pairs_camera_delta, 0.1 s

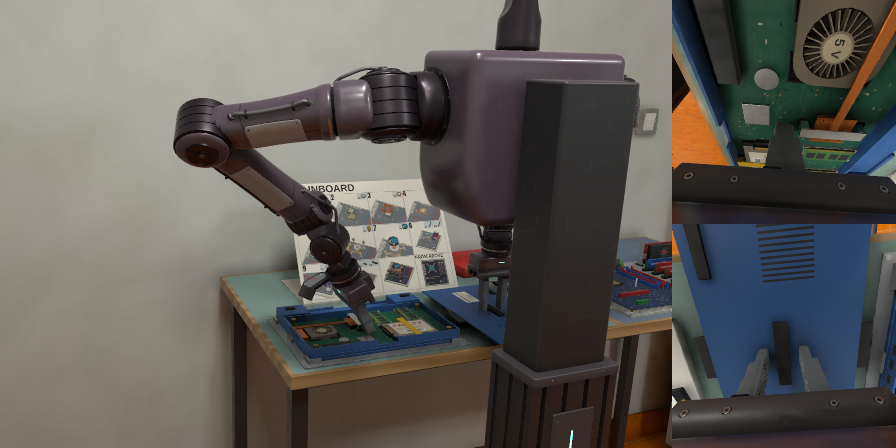R 351 182 1528, -2 97 24, -93 7 -36, 34. L 67 214 1407, 38 85 37, -36 -24 90, 0. Base. Camera 570, 2 -97 -24

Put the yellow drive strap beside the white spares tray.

R: position x=-9 y=-21 z=-8 rotation rx=+0.0 ry=+0.0 rz=+0.1 grip=-6 | L: position x=-2 y=+7 z=+1 rotation rx=-0.3 ry=-0.2 rz=+0.4 | base forward=+0 left=+0 turn_left=+0.0
